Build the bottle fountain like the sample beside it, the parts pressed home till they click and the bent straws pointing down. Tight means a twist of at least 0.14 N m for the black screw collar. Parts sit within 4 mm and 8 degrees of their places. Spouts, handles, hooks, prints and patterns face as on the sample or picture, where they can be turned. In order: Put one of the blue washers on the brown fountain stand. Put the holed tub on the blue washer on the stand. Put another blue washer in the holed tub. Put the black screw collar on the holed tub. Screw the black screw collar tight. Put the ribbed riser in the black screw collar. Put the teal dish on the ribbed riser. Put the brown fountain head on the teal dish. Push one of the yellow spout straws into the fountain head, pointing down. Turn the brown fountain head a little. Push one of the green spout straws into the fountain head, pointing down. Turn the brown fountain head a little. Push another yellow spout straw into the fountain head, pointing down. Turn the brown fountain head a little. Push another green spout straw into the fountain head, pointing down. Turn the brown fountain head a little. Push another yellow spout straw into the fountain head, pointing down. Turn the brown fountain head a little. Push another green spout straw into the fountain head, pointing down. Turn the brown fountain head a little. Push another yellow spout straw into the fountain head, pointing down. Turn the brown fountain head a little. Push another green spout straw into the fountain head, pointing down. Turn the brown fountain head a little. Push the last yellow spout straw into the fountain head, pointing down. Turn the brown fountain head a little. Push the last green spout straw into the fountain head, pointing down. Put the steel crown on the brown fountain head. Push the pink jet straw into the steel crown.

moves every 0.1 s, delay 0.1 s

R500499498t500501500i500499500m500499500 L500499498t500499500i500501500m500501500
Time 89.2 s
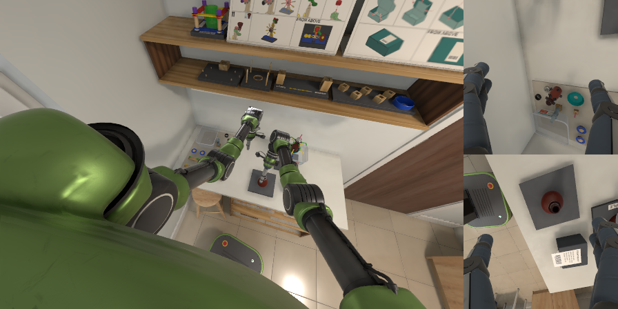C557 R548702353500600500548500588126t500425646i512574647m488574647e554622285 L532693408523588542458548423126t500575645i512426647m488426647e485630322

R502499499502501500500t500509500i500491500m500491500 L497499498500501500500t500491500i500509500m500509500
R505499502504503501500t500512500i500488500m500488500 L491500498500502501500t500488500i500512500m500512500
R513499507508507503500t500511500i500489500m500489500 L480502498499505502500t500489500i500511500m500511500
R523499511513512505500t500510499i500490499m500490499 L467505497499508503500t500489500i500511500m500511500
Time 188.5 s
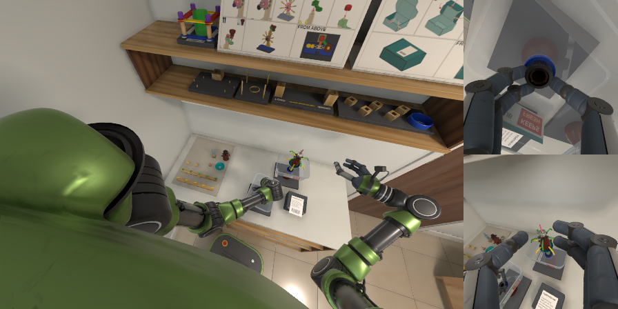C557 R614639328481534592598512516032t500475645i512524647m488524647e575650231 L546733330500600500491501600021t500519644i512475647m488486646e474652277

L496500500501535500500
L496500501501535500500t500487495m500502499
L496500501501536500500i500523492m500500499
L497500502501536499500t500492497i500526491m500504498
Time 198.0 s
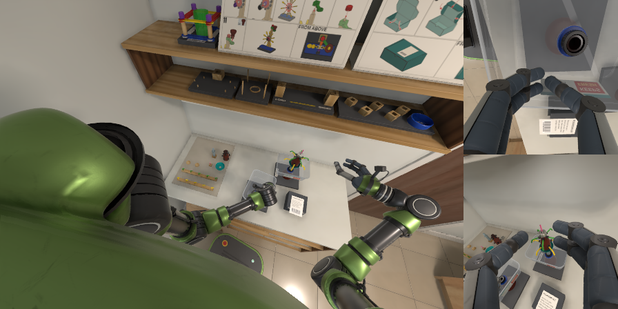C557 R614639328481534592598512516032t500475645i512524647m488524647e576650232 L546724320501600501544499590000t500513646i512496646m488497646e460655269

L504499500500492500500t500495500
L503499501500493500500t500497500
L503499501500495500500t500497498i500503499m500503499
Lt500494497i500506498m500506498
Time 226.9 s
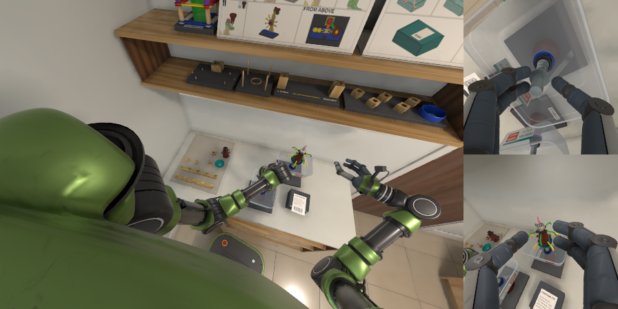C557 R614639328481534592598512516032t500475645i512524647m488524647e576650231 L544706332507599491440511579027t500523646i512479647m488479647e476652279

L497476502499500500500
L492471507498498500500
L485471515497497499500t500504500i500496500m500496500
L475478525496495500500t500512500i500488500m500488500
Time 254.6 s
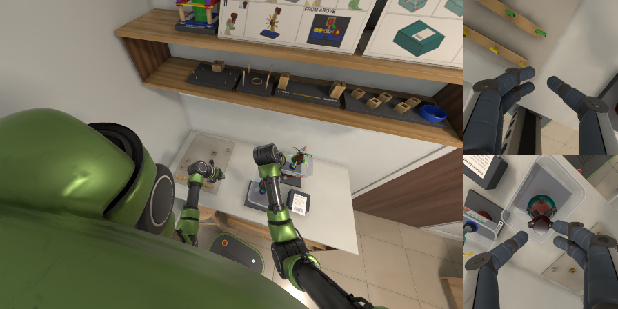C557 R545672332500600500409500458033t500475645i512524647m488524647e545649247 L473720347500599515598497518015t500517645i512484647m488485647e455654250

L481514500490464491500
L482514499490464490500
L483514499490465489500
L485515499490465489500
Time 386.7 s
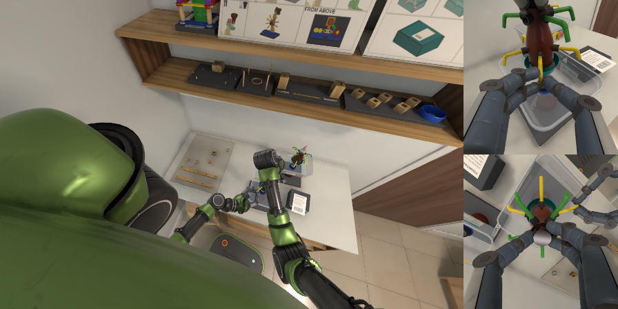C557 R546679332499600500409499458015t500484645i512515646m488516646e546650244 L530699319571535561558518421001t500510646i512491646m488493647e431646235

L505499503500501500500
L506499505m500509496
Rt500521491i500482492 L506499505i500510496
L506499505501501499500t500489495i500510495m500510495
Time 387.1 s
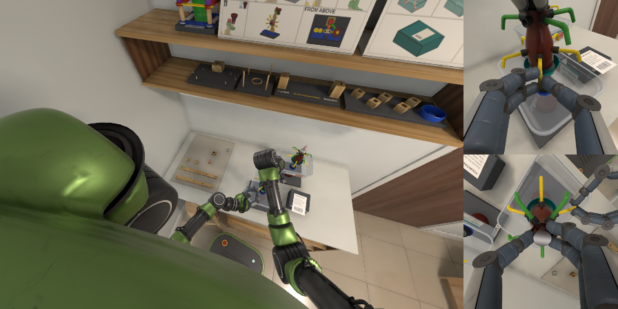C557 R546679332500600500409500458015t500484645i512515646m488516646e546650244 L531699320572535560558518420000t500509645i512491646m488492647e432647236

Lt500487494i500511495m500511495
Lt500486493i500512495m500512495
Lt500485493i500512495m500512495
hold
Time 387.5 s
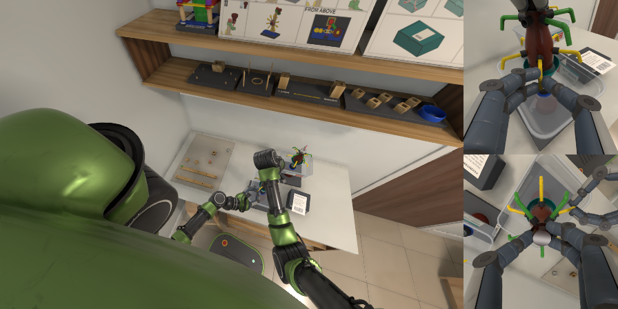C557 R546679332500600500409500458015t500484645i512515646m488515646e546650244 L532699321573534559557518420000t500508645i512491645m488493646e433647237

Lt500485493
hold
L503499501
L500499499
L499500498t500492497i500506498m500506498
L499500498500500500500t500500499i500501500m500501500
L500500499t500502500i500499500m500499500
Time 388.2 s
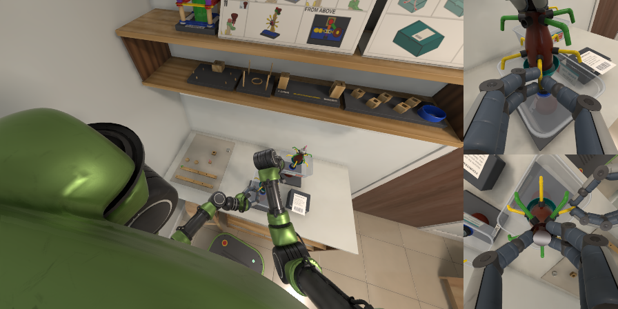C557 R546679332500600500409500458015t500484645i512515646m488515646e546650244 L531699320573534560557518420000t500509645i512491646m488492647e432647236

Lt500503500i500498500m500497500
Lt500503500i500496500m500496500
Lt500505500i500494500m500493500
Lt500505500i500493500
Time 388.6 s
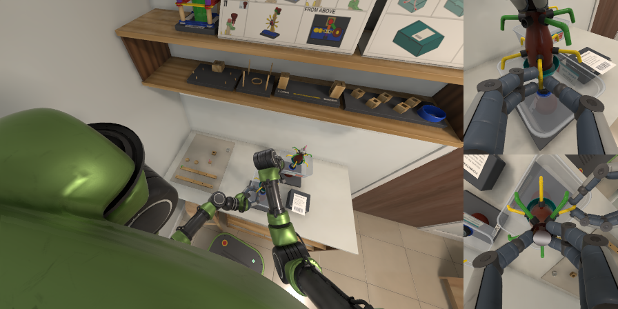C557 R546679332500600500409500458015t500484645i512515646m488516646e546650244 L531699320573534559557518420007t500512645i512488646m488489647e432647236

Li500497500
hold
hold
L499499498
L497499496i500500501
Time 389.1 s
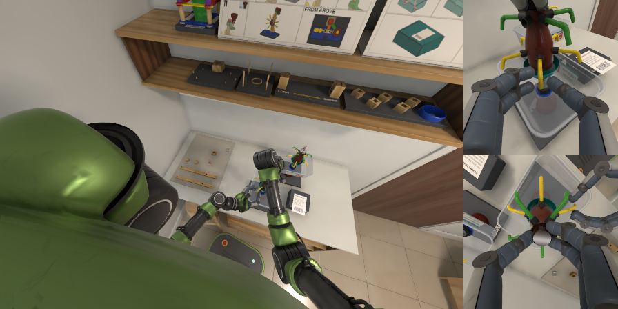C557 R546679332500600500409500458015t500484645i512515646m488516646e546650244 L531699320573534559557518420016t500517645i512484646m488484647e432647236

L492498494499499501500
L486496491497496502500
R500500499500496500500 L479496493494492504500t500506500i500495500m500494500
R500500499500489499500 L474497498490486506500
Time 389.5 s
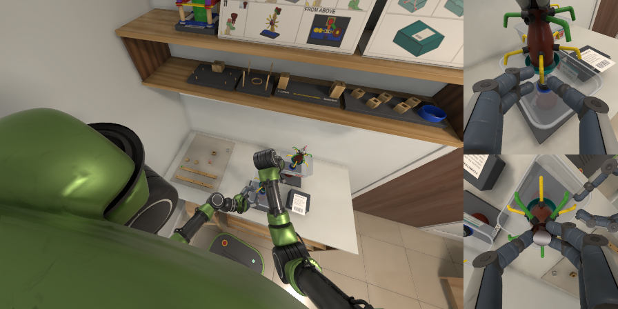C557 R546679332500600500409500458015t500484645i512515646m488516646e546650244 L528699318571536560559517421016t500517645i512483647m488484647e431646234

R500501500500483499500 L471501508486479507500i500495500
R500501500501479500500 L470506519483474508500
R500501500500478500500 L470512531482470507500
R501501499500477500500 L472517541482468506500
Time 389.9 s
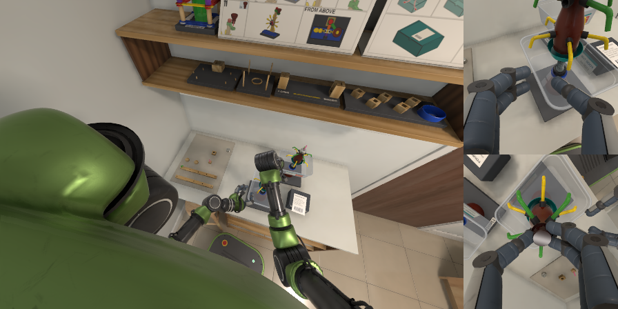C557 R546679332500600500418500442014t500484645i512515646m488515646e547651242 L518700322553552567574511434027t500523645i512478647m488479647e428643229

R501501500500477500500 L472521548483466504500
R500501500501476500500 L471525553484465503500
R500501500501476500500 L469527554484465501500
R500501499500476500500 L466527555484465499500
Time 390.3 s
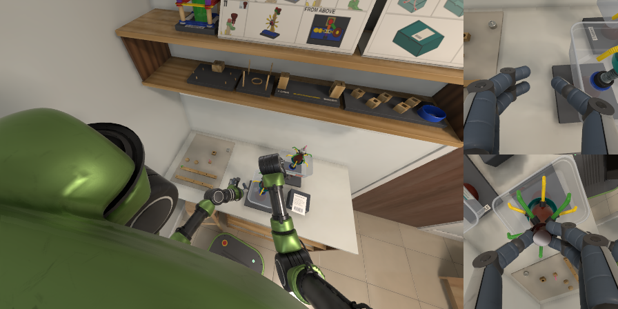C557 R546679332500600500435500424014t500484645i512515646m488515646e548652239 L508708338524567570593504464027t500523645i512478647m488478647e434646233

R500501499500481500500 L463527553484465497500
R500501499500487500500 L459526550484465495500
L454525546484466493500
L449523542484466492500
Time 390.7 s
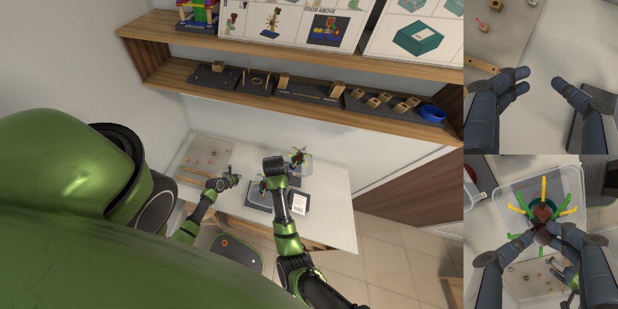C557 R545679332500600500451500413014t500484645i512515646m488515646e549652237 L496717355501579561600497502027t500523645i512478647m488478647e444651242

L445521538484466491500
L442518534484466490500
L439516529485467488500
L437514525486467487500
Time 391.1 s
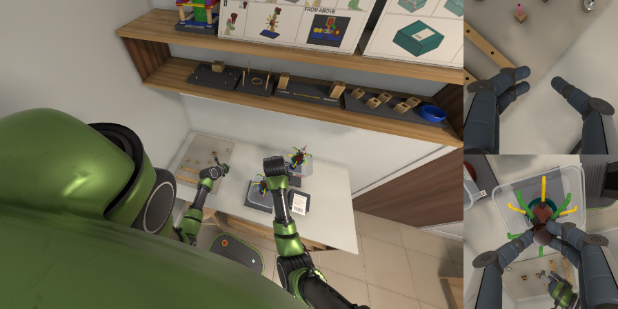C557 R545679332500600500453500412014t500484645i512515646m488515646e549652236 L478724367490589544591491539027t500523645i512478647m488478647e452654252

L434511522487467486500
L432508519488467485500
L430506517489467484500
L428503515491467483500
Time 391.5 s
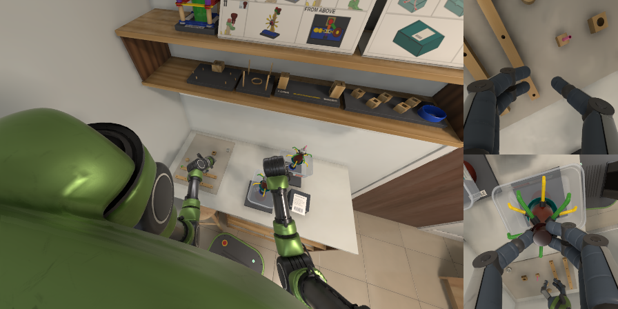C557 R545679332500600500453500412014t500484645i512515646m488515646e549652236 L456728374493596527569485571027t500523645i512478647m488478647e455655262

L427501513492468483500
L426500512493468482500
L427499510494469482500
L428499510494469482500
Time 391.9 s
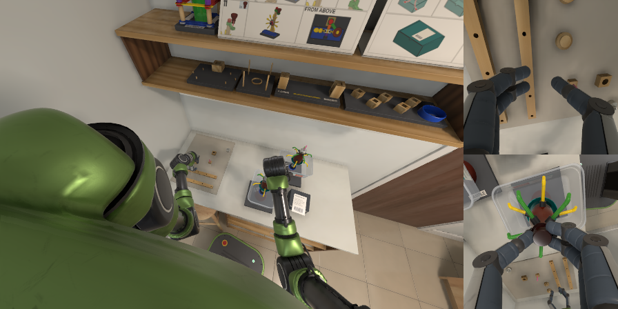C557 R545679332500600500453500412014t500484645i512515646m488515646e549652236 L433729379505598517535482592027t500523645i512478647m488478647e453655273

L434502509494469482500
L442506508493470482500
L455511507493474483500
L470514505494479486500
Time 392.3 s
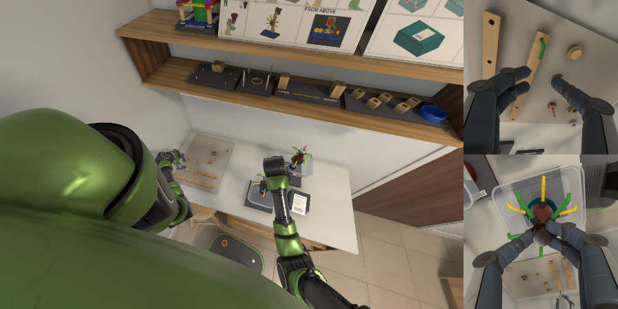C557 R546679332500600500453500412014t500484645i512515646m488515646e549652236 L413730382521597514498486599027t500523645i512478647m488478647e445653285

L484514504496486490500
L494512502497492494500
L499508501
hold
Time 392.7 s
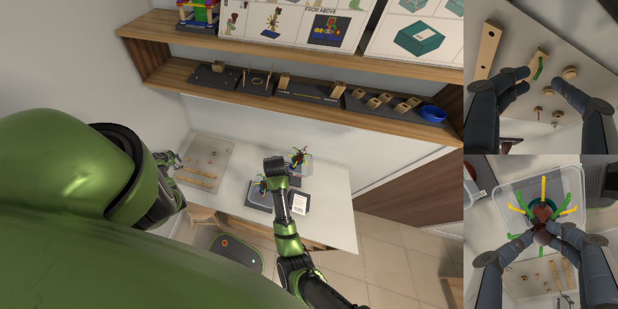C557 R546679332500600500453500412014t500484645i512515646m488515646e549652236 L407735384530594513481492598027t500523645i512478647m488478647e438650292

L501501499500499500500
hold
hold
hold
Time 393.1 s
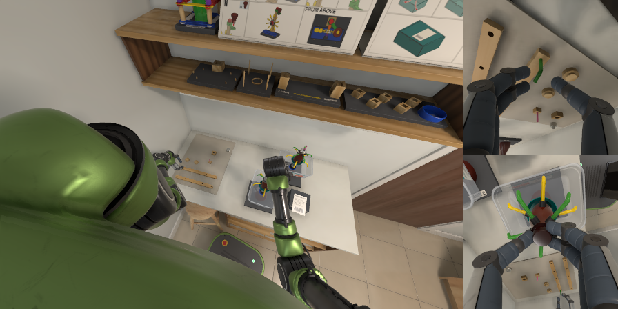C557 R546679332500600500453500412014t500484645i512515646m488515646e549652236 L407736384530594513480493598027t500523645i512478647m488478647e438650293

L500503500
L501507500500500501500
L501508500
L502507500
L502504499
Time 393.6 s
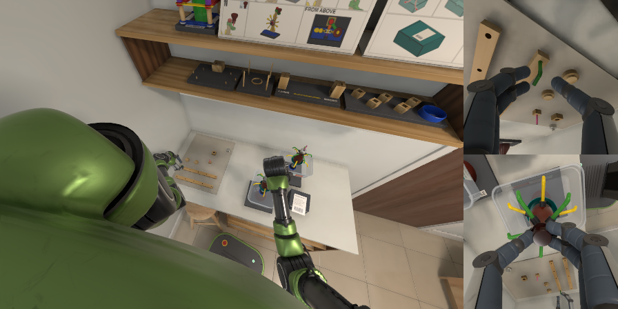C557 R546679332500600500453500412014t500484645i512515646m488515646e549652236 L407738384530595513480493598027t500523645i512478647m488478647e437649294

hold
L501500499
Lt500497501i500505500m500505500
Lt500490501i500506500m500506500
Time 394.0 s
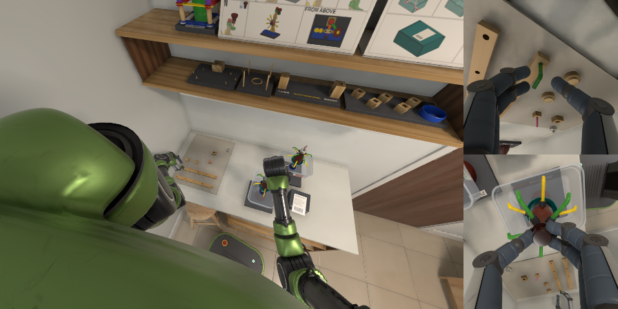C557 R546679332500600500453500412014t500484645i512515646m488515646e549652236 L408739384530595513480493598027t500523645i512478647m488478647e437649294

Lt500490500
Lt500494500i500506500m500506500
Lt500498499i500501499m500502499
Lt500495498i500504499m500504499
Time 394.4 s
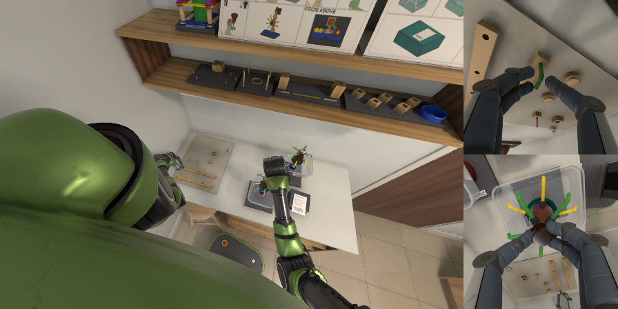C557 R546679332500600500453500412014t500484645i512515646m488515646e549652236 L408739384530595513480493598012t500514646i512484647m488484647e437649294

Lt500494497i500504498m500504498
Lt500497499i500503499m500502499
Lt500504501i500499500m500499500
Lt500508502i500496501m500496501
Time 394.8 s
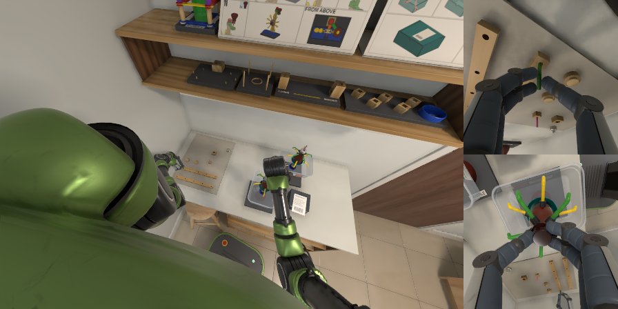C557 R546679332500600500453500412014t500484645i512515646m488515646e549652236 L408739384530595513480493598004t500509644i512488645m488488645e437649294

hold
hold
hold
L501495499
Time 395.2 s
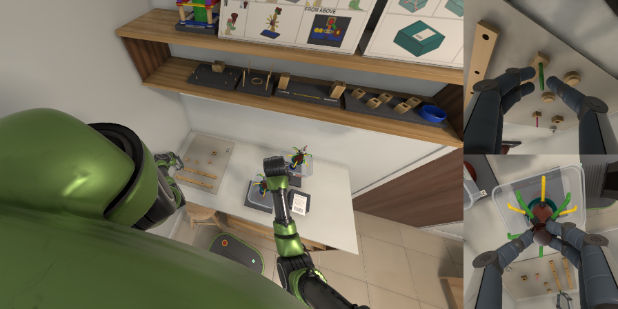C557 R546679332500600500453500412014t500484645i512515646m488515646e549652236 L408739384530595513480493598015t500517645i512485646m488485646e437649294

L501492498
L501492498
hold
hold
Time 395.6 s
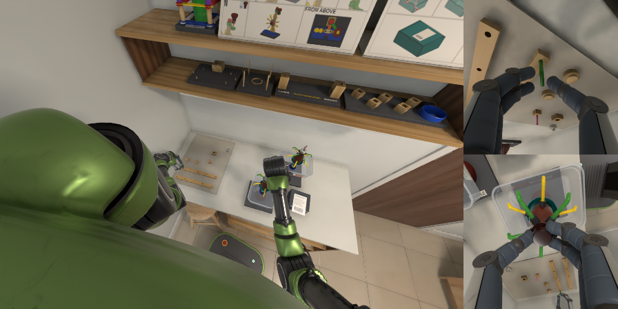C557 R546679332500600500453500412014t500484645i512515646m488515646e549652236 L408737384530595513480492598015t500517645i512484646m488485646e438650293

hold
hold
L501499500500496501500
L502500501500492502500
L503500501499489502500
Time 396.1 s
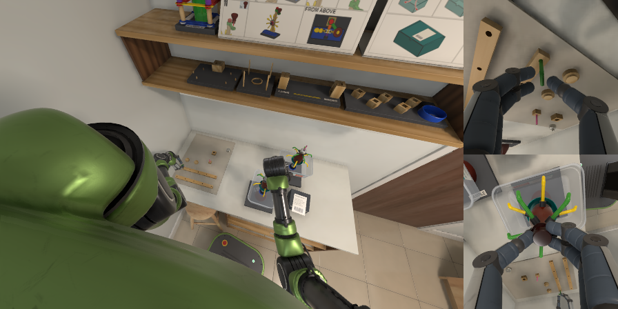C557 R546679332500600500453500412014t500484645i512515646m488515646e549652236 L408737384529595514478493597015t500517645i512484646m488485646e438650293

L503500501499488502500
L502502500499491502500
L502504500
hold
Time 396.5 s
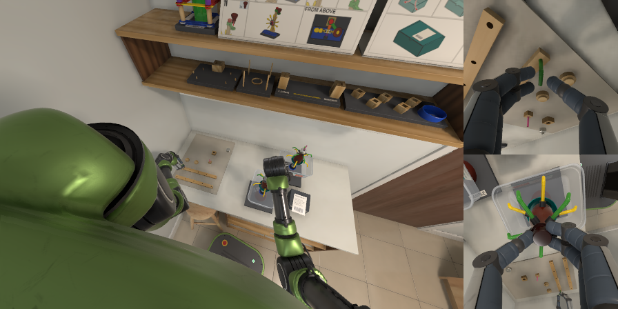C557 R546679332500600500453500412014t500484645i512515646m488515646e549652236 L408738384525596516467493594015t500517645i512484646m488485646e440651291

hold
hold
Lt500496500i500503500m500504500
Lt500495500i500504500
Lt500495500i500504500m500504500
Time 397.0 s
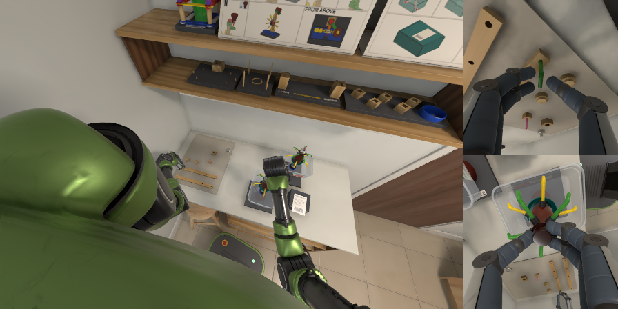C557 R546679332500600500453500412014t500484645i512515646m488515646e549652236 L409739385525596516467493594013t500515646i512485646m488486646e441651291

Lt500495500i500504500m500505500
Lt500495500i500504500
Lt500495500i500504500m500505500
Lt500500499i500505500m500501500
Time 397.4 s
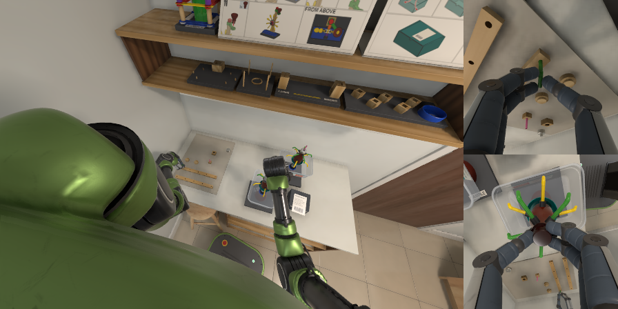C557 R546679332500600500453500412014t500484645i512515646m488515646e549652236 L409739385525596516467493594003t500510646i512490647m488490647e441651291

Rt500520491i500481491 Lt500497498i500501499m500502499
Lt500494497i500503498m500504498
Lt500490496i500504497m500506497
Li500506497m500506497
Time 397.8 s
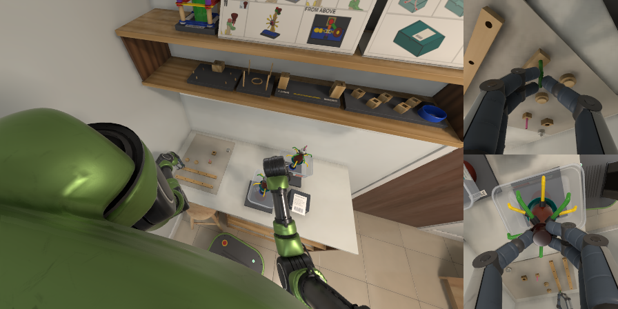C557 R546679332500600500453500412014t500484645i512515646m488515646e549652236 L409739385525596516467493594002t500509645i512490646m488491647e441651291

Li500506498
Lm500507497
hold
hold
R501499499
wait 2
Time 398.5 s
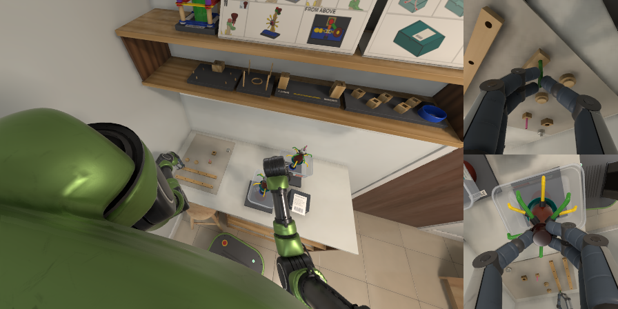C557 R546679332500600500453500412014t500484645i512515646m488515646e549652236 L409739385525596516467493594000t500508645i512491646m488491646e441651291

hold
R501500499t500512496i500489496m500489496 L501496499
Rt500502499i500498499m500498499 L501493499
R501500498t500499500i500501500m500501500 L501489499
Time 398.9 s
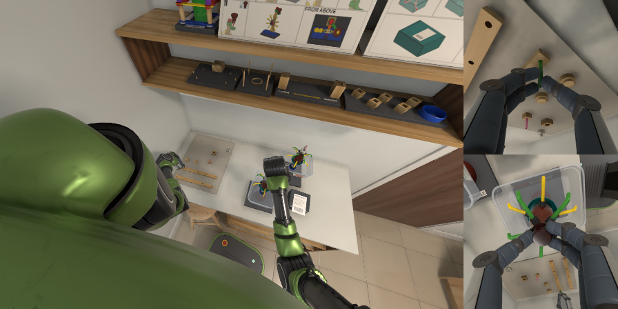C557 R546679332500600500453500412015t500484645i512515646m488515646e549652236 L409738385525596516467493594000t500508645i512491646m488491646e441651291

R501500498501501500500t500498500i500502500m500502500 L502486499
R501500498501507500500t500497500i500503500m500503500 L502483499
R501499498501514500500t500496500i500504500m500505500 L504482499501502501500
R501499498500520500500t500495500i500505500m500505500 L511476498501506503500
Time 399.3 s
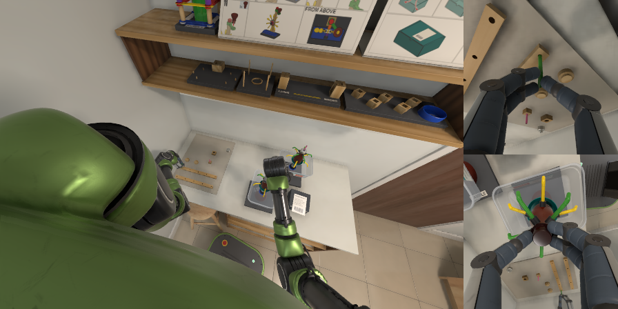C557 R546679332500600500451500413020t500481645i512518646m488518647e549653236 L409735385524596516467493594000t500508645i512491646m488491646e442651289

R500499499500522500500t500497500 L519470498502512505500
R500499499500523500500 L533467496502519509500
R500499498500523500500 L546467495503525512500
R501499498500523500500 L557472492504529514500
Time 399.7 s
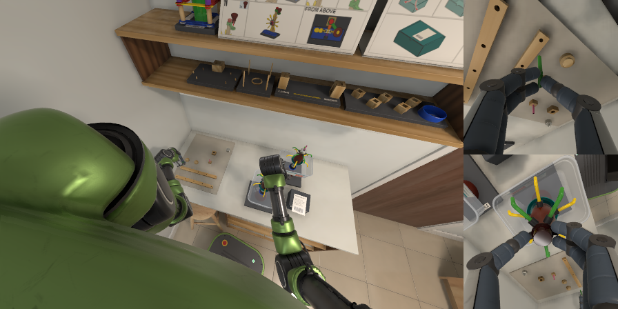C557 R546679332500600500432500426029t500477645i512522646m488523647e548652238 L414726384521597515478490597000t500508645i512491646m488491646e446653285

R501499498500523500500 L564476490504531515500
R501500498500522500500m500499500 L568481487505532516500
R500499498500521500500t500503500i500497500m500496500 L569484486506532517500
R500499499500515500500t500504500i500496500m500495500 L569485485508531517500
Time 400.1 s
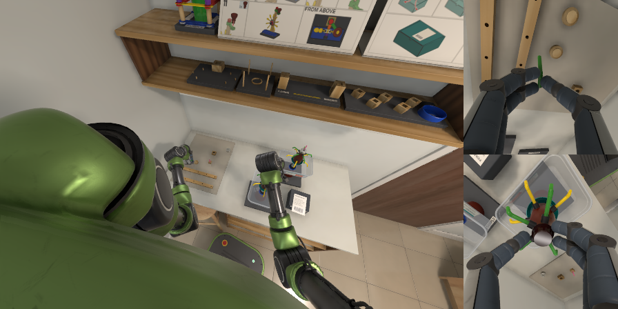C557 R546679332500600500416500446029t500477645i512522646m488523647e547651241 L433718382509599514513485598000t500508645i512491646m488491646e452655275

R500499499t500504500m500495500 L570485484509531516500
Rt500504500i500496500m500495500 L569485482510531515500
R501500498500501500500t500504500i500496500m500495500 L568484481511531515500
Rt500504501m500499500 L567483479513531514500
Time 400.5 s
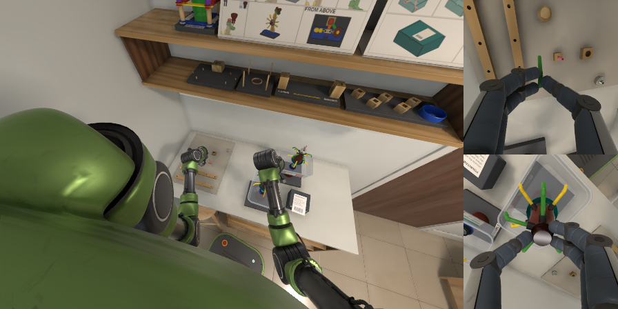C557 R546679332500600500409500458021t500481645i512519646m488518647e546650243 L455714377496597522549483586000t500508645i512491646m488491646e455655264

Rt500499500i500496500m500500499 L565482478514531513500
Rt500504498i500498499m500495498 L563481474515532512500
R500502499t500513494i500491497m500487496 L561480472515532510500
Rt500517493i500489496m500485495 L559480467516532509500t500493497i500506497
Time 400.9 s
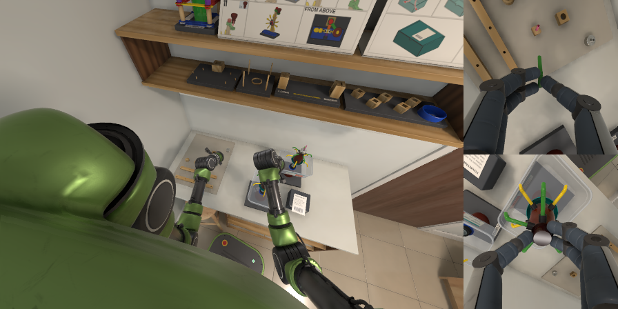C557 R546679332500600500409500458019t500482646i512517647m488518647e546650244 L476708371491592539578482560000t500508645i512491646m488491646e453654254

Ri500489496 L556480464516532508500
Rt500517492i500487495m500485494 L552480459516533507500
Rt500519491i500486494m500483493 L548480455516533505500
Rt500521490i500484493m500481493 L544480451516533504500
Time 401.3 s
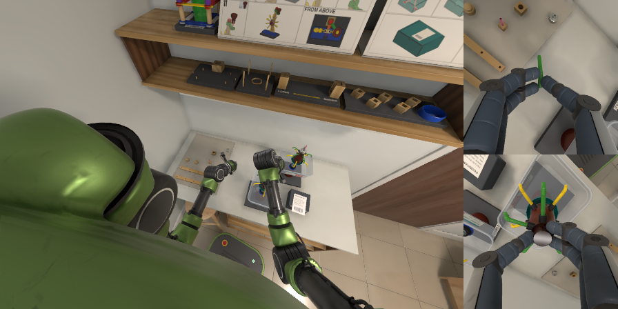C557 R546680332500600500409500458015t500484644i512516646m488517646e546650244 L495701361499583556595484526000t500508645i512491646m488491646e446652245

L540481448515534503500
L535482446515534502500
L531483444515534501500
L527484444515534500500
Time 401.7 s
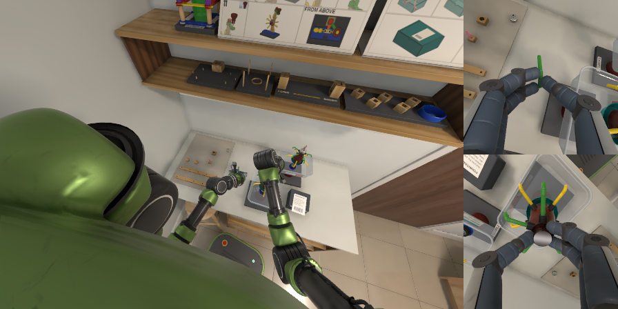C557 R546680332500600500409500458015t500484644i512516646m488516646e546650244 L509695345518572567598488486000t500508645i512491646m488491646e437648237

L524485446515534498500
L522487450515534496500
L521488455515533494500
L521491465516531492500
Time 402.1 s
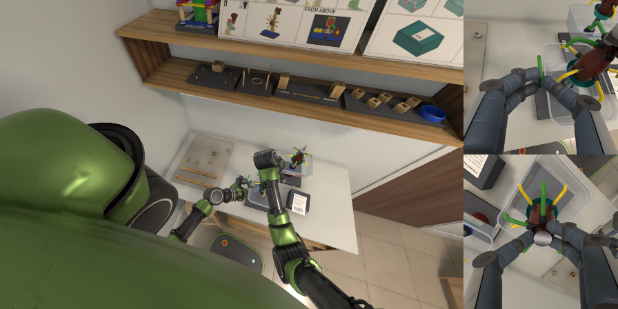C557 R546680332500600500409500458015t500484644i512516646m488516646e546650244 L518690328544560566586493449000t500508645i512491646m488491646e429644230

L521494475515529490500
L519496487513524491500
L517498496510519492500
L514499501507512495500
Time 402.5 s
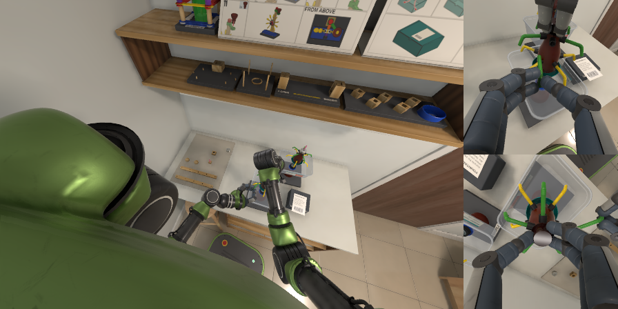C557 R546680332500600500409500458015t500484644i512516646m488516646e546650244 L525687318569545557564498423000t500508645i512491646m488491646e432644228

L510500503504507497500
L506500502
hold
hold
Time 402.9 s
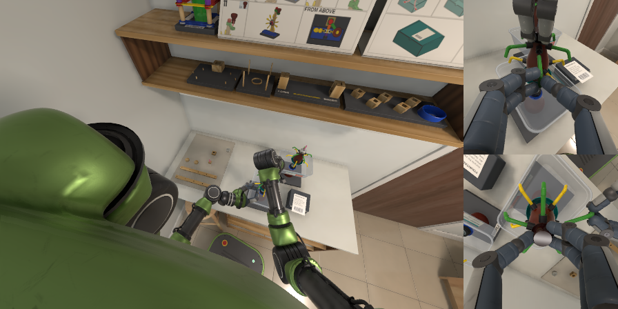C557 R546680332499600500409500458015t500484644i512516646m488516646e546650244 L529687319577538551556500417000t500508645i512491646m488491646e435646231

hold
L502499502500503500500
L503498505500505499500
L503498505
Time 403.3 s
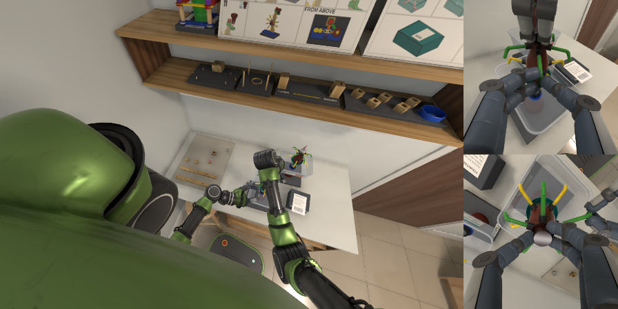C557 R546680332500600500409500458015t500484644i512516646m488516646e546650244 L529687319578538550554500416000t500508645i512491646m488491646e436646232

L504499504
L504500503501501500500
L504500502
hold
